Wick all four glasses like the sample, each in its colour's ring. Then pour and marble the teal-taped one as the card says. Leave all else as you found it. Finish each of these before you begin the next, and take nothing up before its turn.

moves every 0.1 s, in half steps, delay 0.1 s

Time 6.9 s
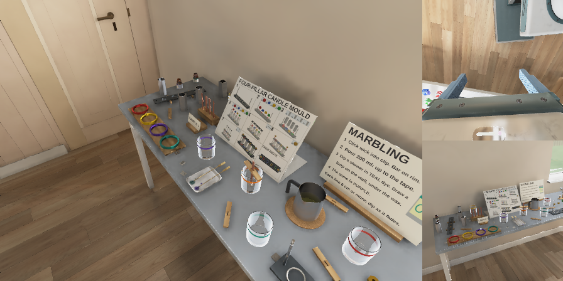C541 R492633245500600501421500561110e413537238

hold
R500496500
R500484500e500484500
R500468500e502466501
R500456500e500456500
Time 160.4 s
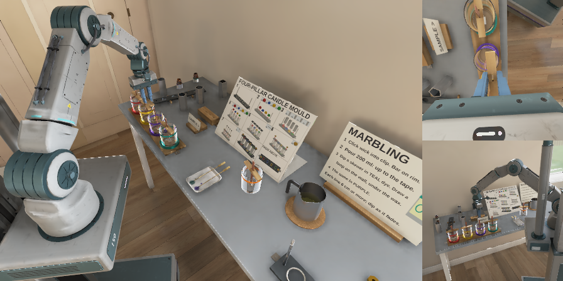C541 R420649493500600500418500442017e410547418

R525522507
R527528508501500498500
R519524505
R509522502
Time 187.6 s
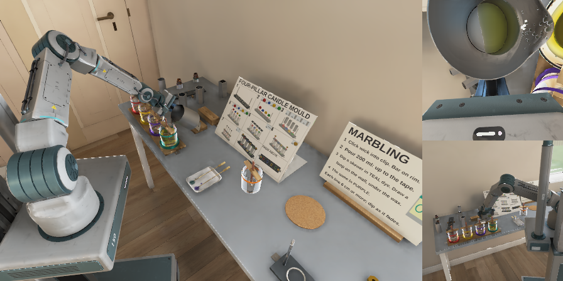C541 R453670503551572547442569458014e383567428

hold
hold
hold
R501494498503500492500
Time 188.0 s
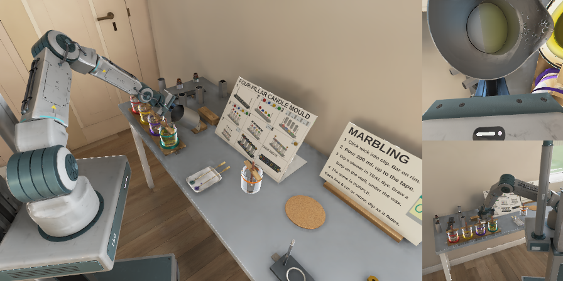C541 R453670503551572547442569458014e383566427

R503488500509500485500
R501486498512500481500
R501486498511500483500
R498486499511500483500
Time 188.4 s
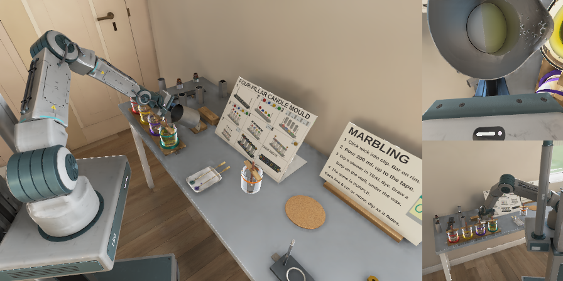C541 R453668503558563552449577463014e381567427

R498486499512500481500
R500484497512500481500
R498480499511500483500
R500480497511500483500e484512501
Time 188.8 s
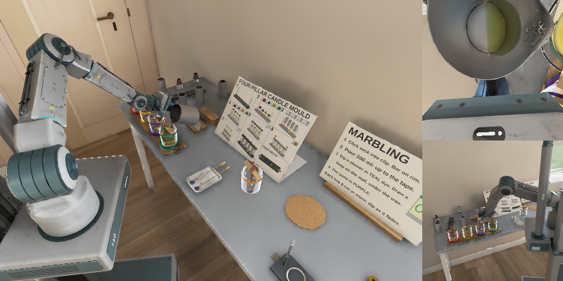C541 R453665503565551557459586470014e376569427

R500482497511500483500
R500486497508500486500
R498490499506500489500
R500492500503500492500
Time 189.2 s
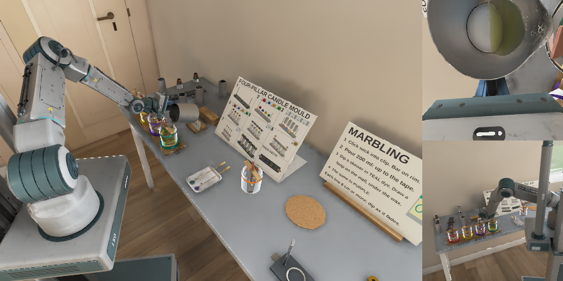C541 R453662503569540560467592476014e374571427

R500492500503500492500
R500492500503500492500
R500492497503500492500
R500492497502500494500
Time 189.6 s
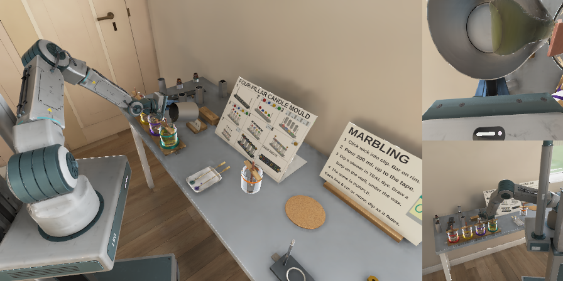C541 R453661503571535561472594479014e372573427

R500494497502500497500
hold
R501502498497500500500
R501506498494500505500
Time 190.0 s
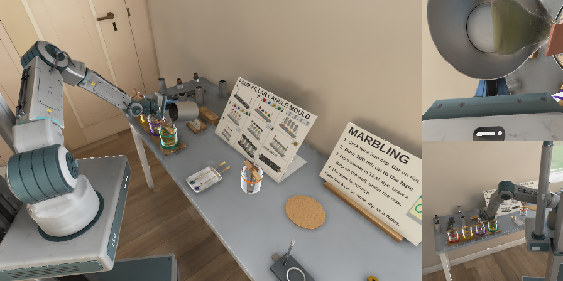C541 R453660503572533562473594481014e372573427

R500510500491500511500
R500514500489500514500
R503516500487500517500
R503518500485500519500
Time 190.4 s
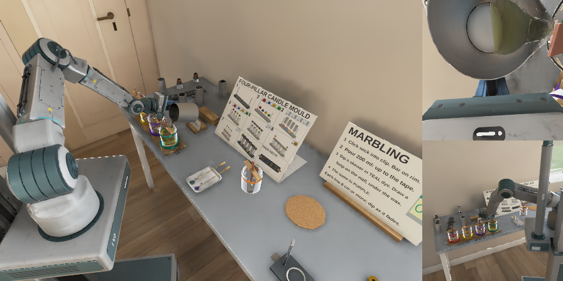C541 R453662503569541560467591476014e374571427

R503518500484500521500
R501520498483500522500
R500518497482500524500
R500516497482500524500
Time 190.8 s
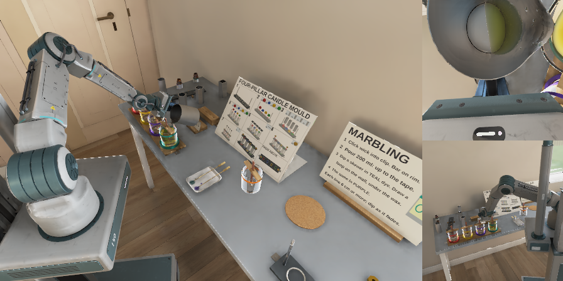C541 R453667503560560553451580465014e382566427

R500514497482500519500
R500508497489500511500
hold
hold
